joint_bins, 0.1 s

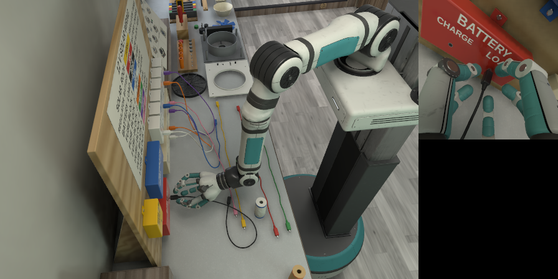R joints -28 78 98 28 -65 106, 663 200 106, 93 1 -37, -11 -95 -28, 45, tips 0 -30 147, 28 -9 146, 18 24 147, -18 25 146, -31 -10 146. Torso joints 922. Base. Camera 561 768 1059, -1 -65 -76, -100 8 -5

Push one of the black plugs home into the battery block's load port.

128 121 135 128 131 130 75 128 128 128 128 128 128 128 128 128 128 128 128 128 128 128 128 128 128 128
